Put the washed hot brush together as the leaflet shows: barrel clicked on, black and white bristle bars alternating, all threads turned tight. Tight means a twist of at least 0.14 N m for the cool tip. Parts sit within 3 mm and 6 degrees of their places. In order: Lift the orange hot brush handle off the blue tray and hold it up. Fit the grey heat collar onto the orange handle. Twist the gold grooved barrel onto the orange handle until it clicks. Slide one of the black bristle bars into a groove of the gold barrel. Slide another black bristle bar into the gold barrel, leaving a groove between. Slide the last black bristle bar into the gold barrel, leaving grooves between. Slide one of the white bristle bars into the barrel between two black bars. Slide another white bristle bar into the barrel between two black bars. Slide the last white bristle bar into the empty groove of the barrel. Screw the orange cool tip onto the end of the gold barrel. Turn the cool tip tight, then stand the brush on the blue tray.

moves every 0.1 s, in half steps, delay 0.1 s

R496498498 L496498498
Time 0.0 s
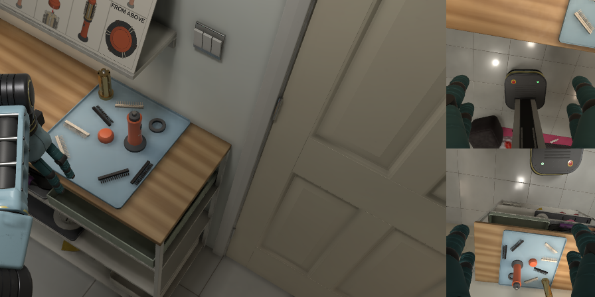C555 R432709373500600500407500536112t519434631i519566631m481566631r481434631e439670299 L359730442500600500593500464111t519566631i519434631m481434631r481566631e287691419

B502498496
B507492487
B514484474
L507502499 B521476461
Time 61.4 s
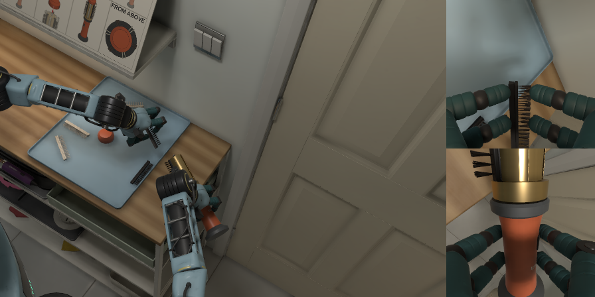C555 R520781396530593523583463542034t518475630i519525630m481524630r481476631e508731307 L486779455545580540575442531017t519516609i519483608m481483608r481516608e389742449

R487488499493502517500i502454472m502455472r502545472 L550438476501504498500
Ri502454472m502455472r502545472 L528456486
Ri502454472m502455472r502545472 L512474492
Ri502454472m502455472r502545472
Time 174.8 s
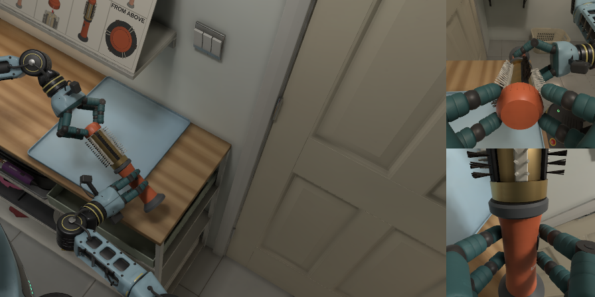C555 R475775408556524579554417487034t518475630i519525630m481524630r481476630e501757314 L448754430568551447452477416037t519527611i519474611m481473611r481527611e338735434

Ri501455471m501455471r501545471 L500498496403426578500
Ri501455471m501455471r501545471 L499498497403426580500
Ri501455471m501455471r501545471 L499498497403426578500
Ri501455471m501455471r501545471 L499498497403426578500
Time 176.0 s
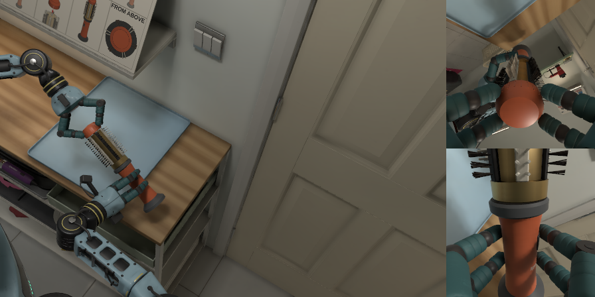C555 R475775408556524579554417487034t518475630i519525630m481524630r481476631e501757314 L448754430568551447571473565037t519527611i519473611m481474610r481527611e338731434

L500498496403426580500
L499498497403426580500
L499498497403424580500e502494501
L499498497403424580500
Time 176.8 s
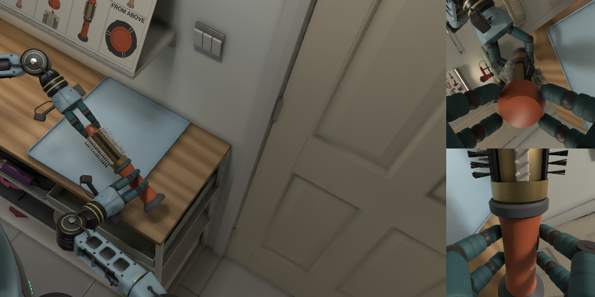C555 R475775408556524579554417487034t518475630i519525630m481524630r481476631e501757314 L448754430568551447471584545037t519527611i519473611m481473611r481527611e338727433

Ri501454471m501455471r501545471 L500498496403426578500i500503498m500508498r500492498
Ri501454471m501455472r501545471 L500498496403424578500
Ri501454471m501455472r501545471 L499498497420438566500i500504499m500507498r500501500
Ri501454471m501455472r501545471 L499498497450462541500i500501500m500501499r500498499
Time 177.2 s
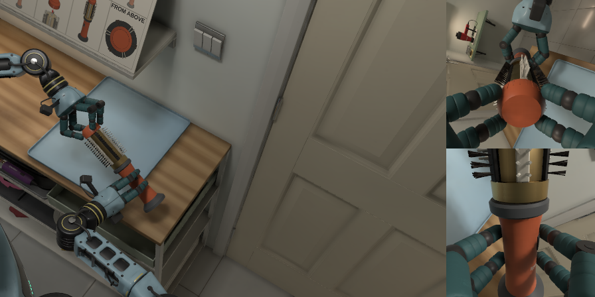C555 R475775408556524579554417486034t519475630i519525630m481524630r481476631e501757314 L448754430568551447431568478035t519527611i519475610m481479610r481523610e338726433

Ri501454471m501455472r501545471 L499498497477482518500t500492496i500510494m500510493r500488492
Ri501454471m501455472r501545471 Lt500484491i500519487m500519486r500478484
Ri501454471m501455472r501545471 Lt500484490i500520486m500519485r500479484
Ri501454471m501455472r501545471 Lt500488493i500518489m500516489r500482488
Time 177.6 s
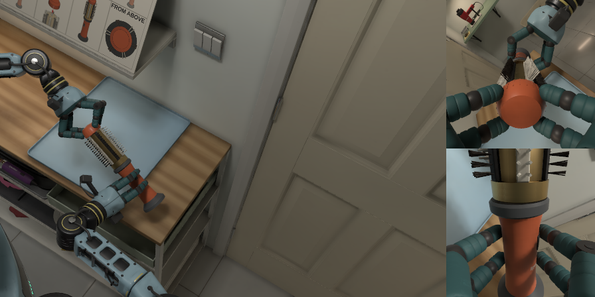C555 R475775408556524579554417486034t519475630i519525630m481524630r481476631e501757314 L448754430568551447428560465030t519524609i519477609m481481608r481520609e338725433

Ri501454471m501455472r501545471
Ri501454471m501455472r501545471
Ri501454471m501455472r501545471 L497498497506504496500i500518488
Ri501454471m501455472r501545471 L497498497531524474500
Ri501454471m501455472r501545471 L497498497561548450500
Ri501454471m501455471r501545471 L499496497583564433500t500488493i500519487m500517488r500482487
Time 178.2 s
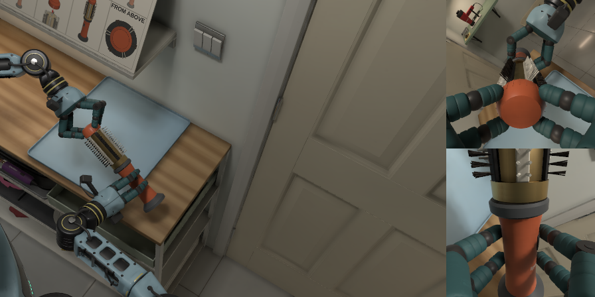C555 R475775408556524579554417486034t519475630i519525630m481524630r481476631e501757314 L448754430568551447430568476030t519524609i519477609m481481608r481520609e338726433

Ri501454471m501455471r501545471 L498496499592572426500t500486491i500521484m500519485r500480484
Ri501454471m501455472r501545471 L499496497596572424500t500484490i500523482m500521483r500478482
Ri501454471m501455472r501545471 L497498497596574424500t500484489i500524480m500522481r500477480e500520504
Ri501454471m501455472r501545471 L497498497596574424500
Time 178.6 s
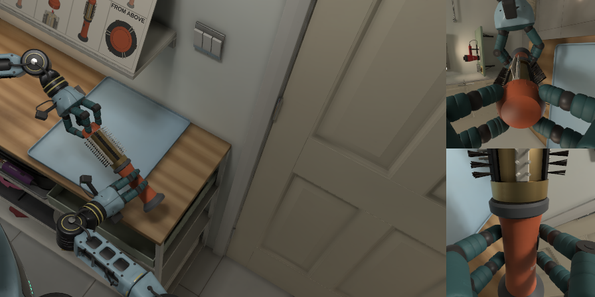C555 R475775408556524579554417487034t519475630i519525630m481524630r481476631e501757314 L448754430568551447468585541030t519524609i519477609m481481608r481520608e338728433

Ri501454471m501455471r501545471 L497498497596574424500m500522482
Ri502454471m502455471r502545471 L496498498596574424500
Ri502455471m502455472r502545471 L496498498596574424500
Ri502455471m502455472r502545471 L496496498596574424500
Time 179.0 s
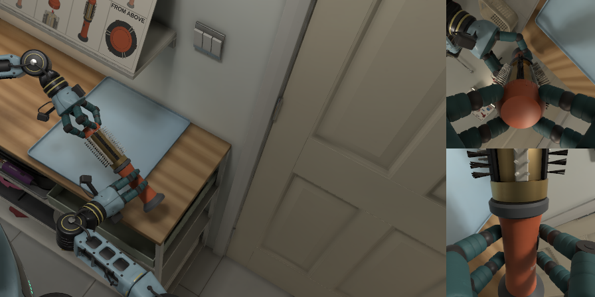C555 R475775408556524579554417487034t519475630i519525630m481524630r481476631e501756314 L448754430568551447528549583030t519523609i519477609m481481608r481520608e338730434

Ri502455471m502455472r502545471 L499496497594572423500
Ri502454471m502455471r502545471 L499496497594572423500
Ri502454471m502455471r502545471 L496498498596572424500
Ri502454471m502455472r502545471 L496498498597574422500
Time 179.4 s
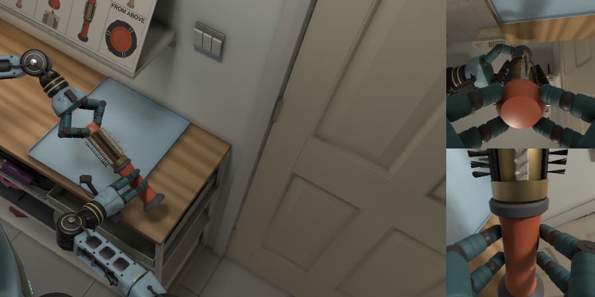C555 R475775408556524579554417487034t519475630i519525630m481524630r481476631e501756314 L448754429568551447569481570030t519523609i519477609m481481609r481519608e338731434

Ri502454471m502455472r502545471 L496498498597574422500
Ri502454471m502455472r502545471 L498496499596574424500e500516504
Ri502454471m502455472r502545471 L498496499596572424500
Ri502454471m502455472r502545471 L498496499594572423500
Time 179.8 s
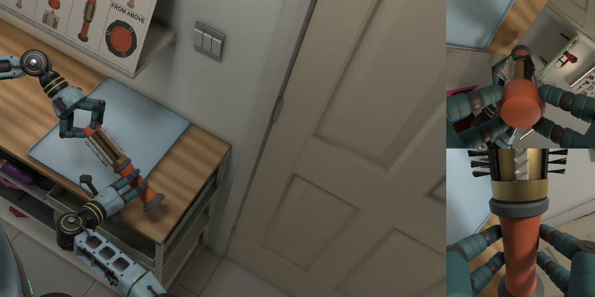C555 R475775408556524579554417486034t519475630i519525630m481524630r481476631e501757314 L448755430567552447566425511030t519523609i519477609m481481609r481519608e339733434

Ri502454471m502455472r502545471 L499496497595574421500
Ri502454471m502455472r502545471 L503502493597574420500
Ri502454471m502455472r502545471 L510506487597576420500
Ri502454471m502455472r502545471 L516510483598576418500
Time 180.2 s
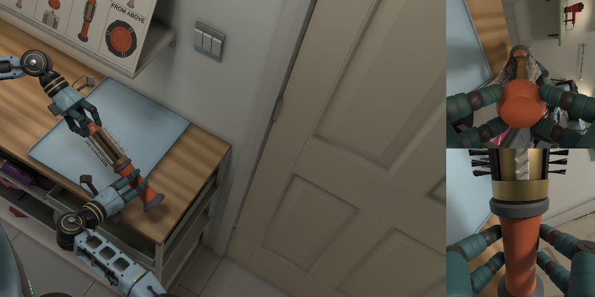C555 R476775408557524579554417486034t519475630i519525630m481524630r481475631e501757314 L448755429568552447519419444029t519523609i519477608m481481609r481519608e339734434

Ri502454471m502455472r502545471 L518512479595574421500
Ri502454471m502455472r502545471 L514510482580562434500
Rt500532485i500454472 L512508483561550450500
L508506486547540461500i500523482m500521481
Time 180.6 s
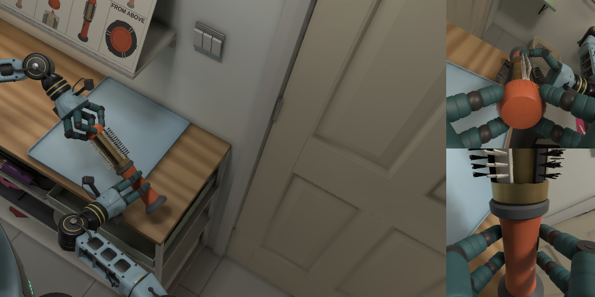C555 R477776408557524578554417486034t518475630i519525630m481524630r481475631e502757313 L450756428568552448464462415029t519524609i519478608m481482608r481519608e339734435

L508504486541534465500
L508504486540532467500
L508504486538532468500
L506506485527524479500
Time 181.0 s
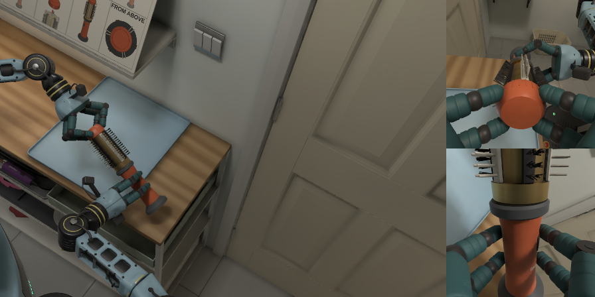C555 R477776408557524578554417486034t518475630i519525630m481524630r481475631e502757313 L450756428568552448443493418029t519523608i519477608m481482607r481519608e340734435

L506506485514514488500
hold
hold
L508506486498502499500
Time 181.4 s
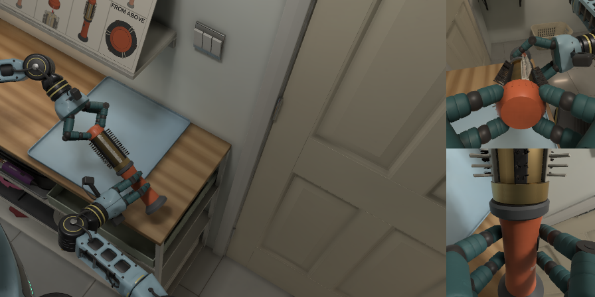C555 R477776407557524578554417486034t518475630i519525630m481524630r481476631e502757313 L450756428568552448437505423029t519523608i519477608m481481607r481519608e340734435

hold
hold
hold
L510508482
L512510481501504498500
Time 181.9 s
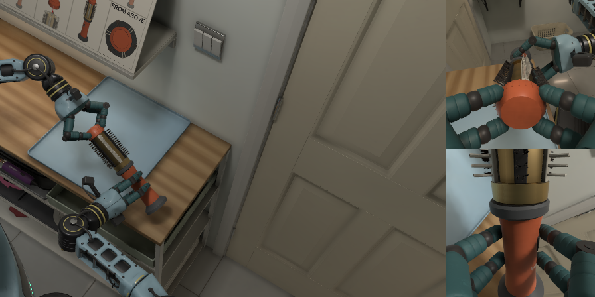C555 R477776407557524578554417486034t518475630i519525630m481524630r481476631e502757313 L450756428568551448437505422029t519523608i519477608m481481607r481519608e340734435

L512510481510512491500
L512508481520518485500
L510508482520518485500
hold
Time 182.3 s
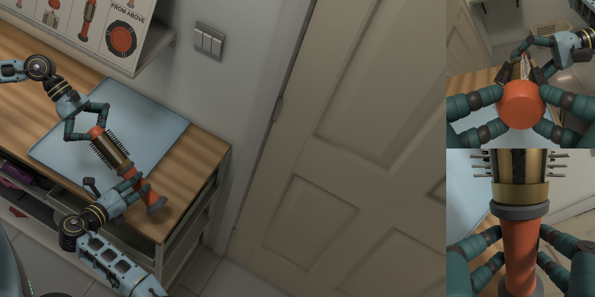C555 R477776407558524578554417486034t518475630i519525630m481524630r481475631e502757313 L451756428568552448433516428029t519523608i519477608m481481607r481519608e340734435

hold
hold
hold
L504504486
L499500491
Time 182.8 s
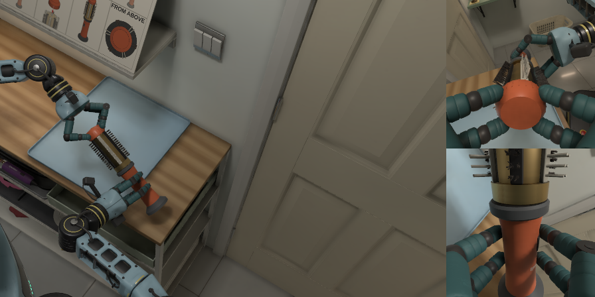C555 R477776407558524578554417486034t518475630i519525630m481524630r481475631e502757313 L451756428568552448432519429029t519523608i519477608m481481607r481519608e340734435

L496496494
L493494497
L491492501
L488490502t500488494i500519488m500517488r500482487
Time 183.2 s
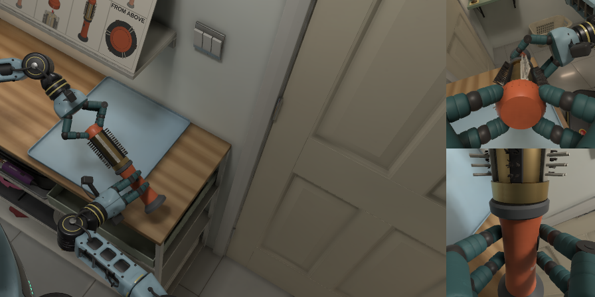C555 R476775408557524579554417486034t518475630i519525630m481524630r481476631e501757313 L449755429568551448432519429030t519523608i519477608m481481607r481519608e339734435

L491492501t500496498i500507496m500507496r500493496
Lt500501500i500499500m500499500r500501500
Lt500502501i500499501m500497500r500503500
Lt500502502i500498502m500496500r500503500
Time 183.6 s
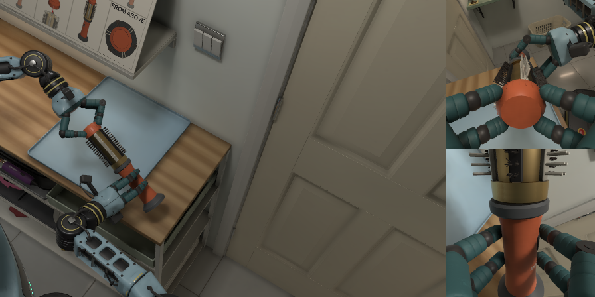C555 R475775408556524579554417486034t518475630i519525630m481524630r481476631e501757314 L448755429568551447431518430033t519525610i519475609m481479608r481522609e339734434

Lt500503503i500497504m500493503r500506503
Lt500503503i500496504m500493504r500506503
Lm500494504r500506503
Lt500499500i500499500m500498502r500502501
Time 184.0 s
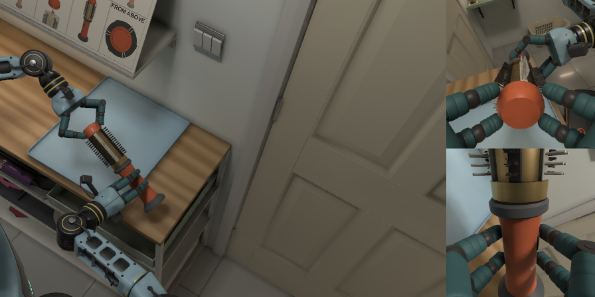C555 R475775408556524579554417487034t518475630i519525630m481524630r481476630e501757314 L448754429567551447431518430040t519528613i519471613m481472612r481528612e339734434

R499496497500500500500 Lt500499499i500501499
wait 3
L495496502
Re500500500 L489490506e497508497
L479484513
L471478518
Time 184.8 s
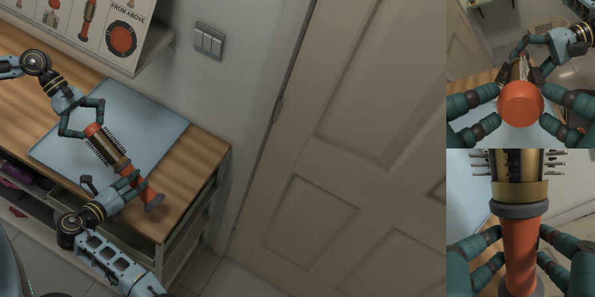C555 R476775408556524579554417487034t518475630i519525630m481524630r481476630e501757314 L447754430567551447431518430039t519528612i519472612m481472612r481528612e338735434

R504492500504498506500 L465474522
R511488509510494513500 L466474523
R516484529519486528500 L473480517
R515484552528478542500e511510470 L483486510
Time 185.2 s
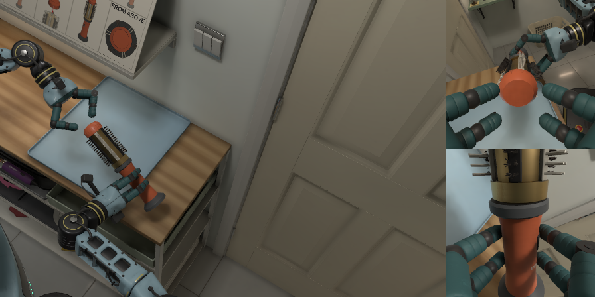C555 R476774410554524581557419486034t518475630i519525630m481524630r481476630e502757312 L442750434568551447431518430039t519528612i519472612m481472612r481528612e336736432

R506488577536470559500e503518477
R492492599542464570500e490530493
R479498615540460578500e475540513
R468504621535458580500e458548532
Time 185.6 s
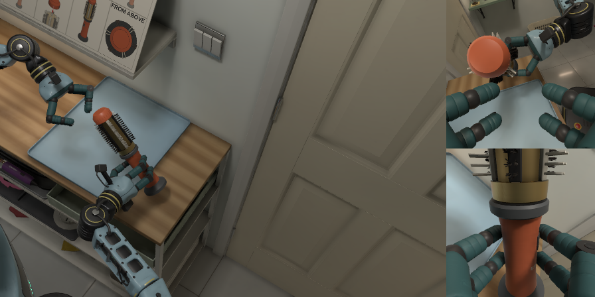C555 R476773424531522592583447484034t518475630i519525630m481524630r481476630e501761310 L440749435568551447431518430039t519528612i519472612m481472612r481528612e335736431

R460508620530460576500e441556546
R456510612525462569500e428554556
R462508588518470554500e431540553
R470506561510480537500
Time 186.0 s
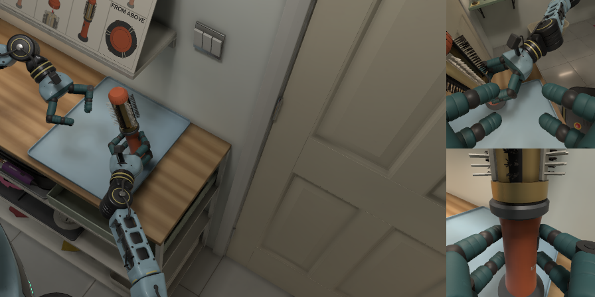C555 R469775445502514599599488500034t518475630i519525630m481524630r481476630e490770319 L440749436567551447431518430039t519528612i519472612m481472612r481528612e335736431

R480502531507490520500
R489498511
hold
hold
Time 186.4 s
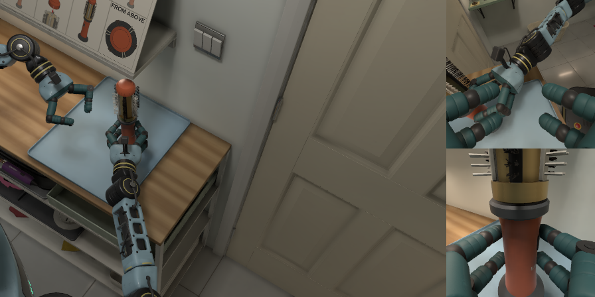C555 R466776451494511599600501506034t518475630i519525630m481524630r481476630e487771322 L440749435567551447431518430039t519528612i519472612m481472612r481528612e335735431

hold
R499498497
R499500497
R499504497
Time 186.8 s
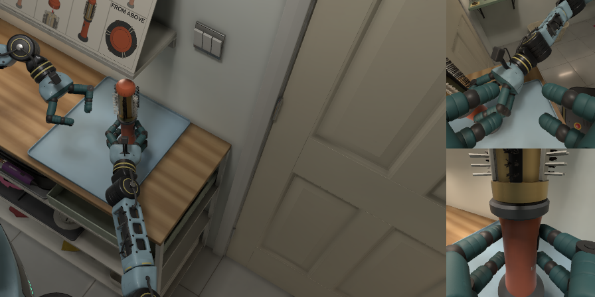C555 R466776451494510599600501506034t518475630i519525630m481524630r481476630e486771322 L440749436567551447431518430039t519528612i519472612m481472612r481528612e335735431

R499508497
R497510497
R497510497
R498510495
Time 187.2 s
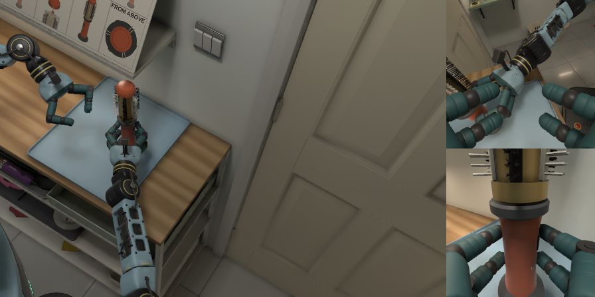C555 R466778452494510599600500506034t518475630i519525630m481524630r481476630e485772322 L440749436567551447431518430039t519528612i519472612m481472612r481528612e335735431

R500510496501500498500
R500510496
R499508497
R497508497
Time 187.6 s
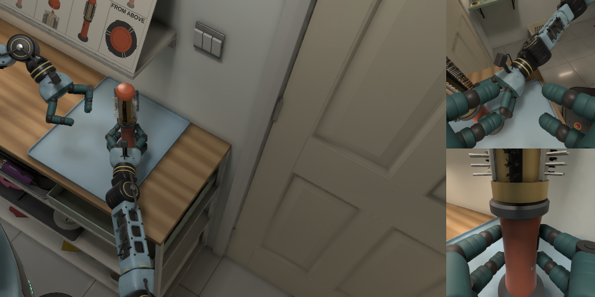C555 R466780451494510599600500506034t518475630i519525630m481524630r481476630e484774321 L440749436567551447431518430039t519528612i519472612m481472612r481528612e335735431

R497506497
R499504497
R499502497
R499502497
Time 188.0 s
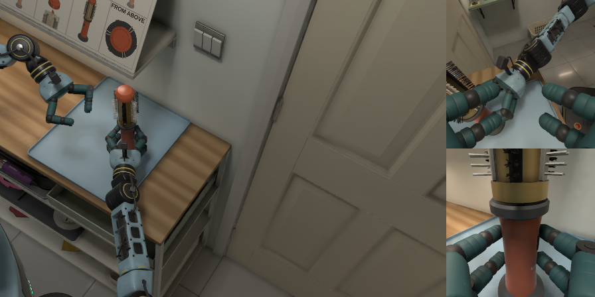C555 R466782451494510599600500506034t518475630i519525630m481524630r481476630e483775321 L440749436567551447431518430039t519528612i519472612m481472612r481528612e335735431

R500502496
R500502496
R500504496
R499496497
hold
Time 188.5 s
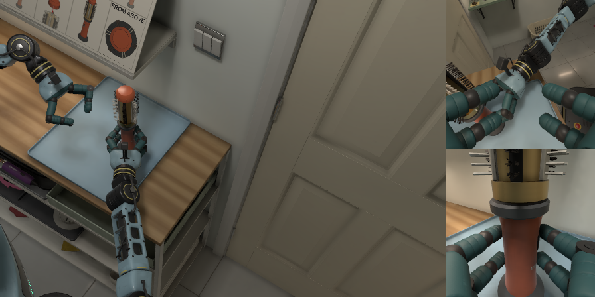C555 R466782451494510599600500506034t518475630i519525630m481524630r481476630e483775321 L440749435567551447431518430039t519528612i519472612m481472612r481528612e335735431

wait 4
R500498496t500523491i500465483m500466483r500534483
Rt500507498i500489497m500489497r500511497
Rt500499500i500501500m500501500r500499500
Rt500497500i500503500m500503500r500497500
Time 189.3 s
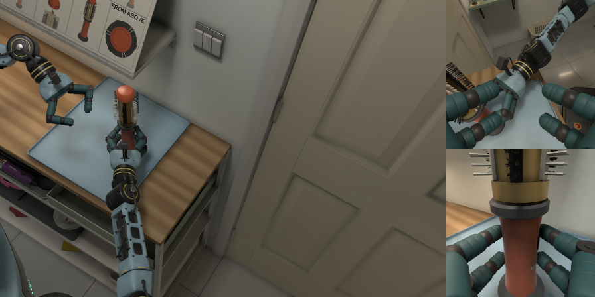C555 R466782451494510599600500506037t518474630i519527631m481526630r481474631e483775321 L440749435567551447431518430039t519528612i519472612m481472612r481528612e335735431

Rt500495500i500505500m500505500r500494500
R499498497t500489501i500510500m500511500r500489500
Rt500491501
Rt500495500i500505500m500506500r500494500
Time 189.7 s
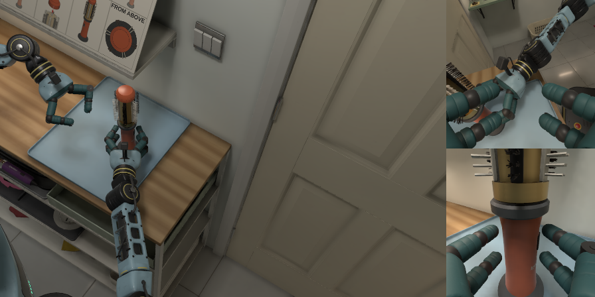C555 R466782451494510599600500506055t518464631i519535631m481535631r481465631e483775321 L440749435567551447431518430039t519528612i519472612m481472612r481528612e335735431

Rt500499500
hold
R500498496t500497500i500504500m500504500r500497500
R500498485
R500496470
R502494444
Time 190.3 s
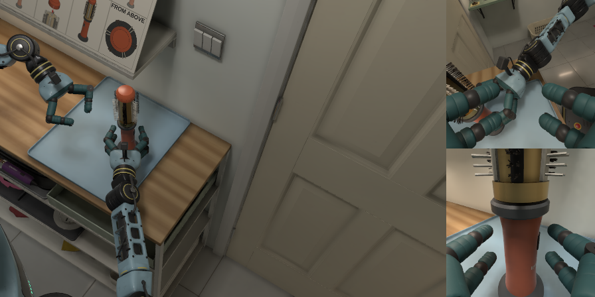C555 R466782450494510599600500506062t518461631i519539631m481539630r481461631e484776320 L440749435567551447431518430039t519528612i519472612m481472612r481528612e335735431

R504492425
R505490413
R504490415
R502492429502498501500
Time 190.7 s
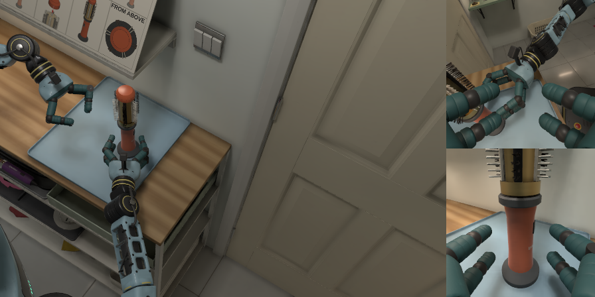C555 R467781438494510599600500506064t518460631i519540631m481540630r481461631e490779308 L440749435567551447431518430039t519528612i519472612m481472612r481528612e335735431

R501494448e519502456
R500496470
hold
hold
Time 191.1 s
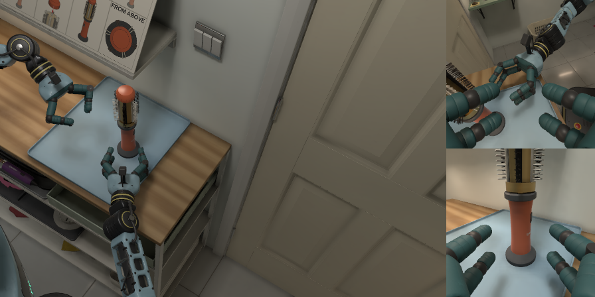C555 R467780430493510599600500507064t518460631i519540631m481540630r481461631e492779302 L440749435567551447431518430039t519528612i519472612m481472612r481528612e335735431

hold
hold
hold
hold
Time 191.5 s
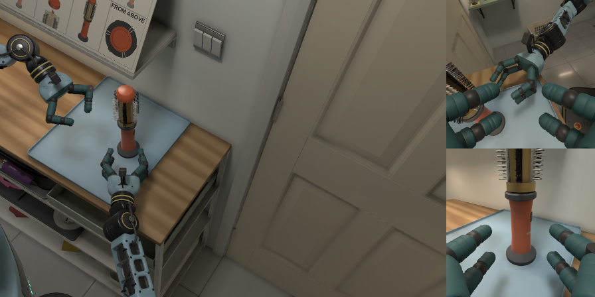C555 R467780430493510599600500507064t518460631i519540631m481540630r481461631e492779302 L440749435567551447431518430039t519528612i519472612m481472612r481528612e335735431

R501500498
hold
hold
hold
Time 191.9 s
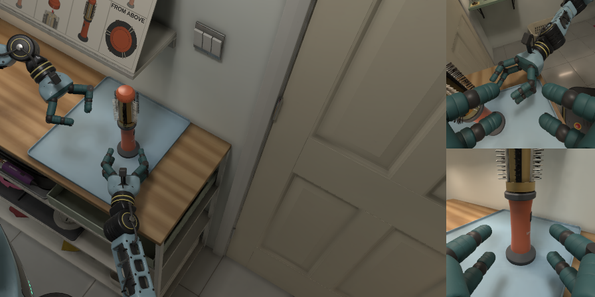C555 R467780430493510599600500507064t518460631i519540631m481540630r481461631e492779302 L440749435567551447431518430039t519528612i519472612m481472612r481528612e335735431

done
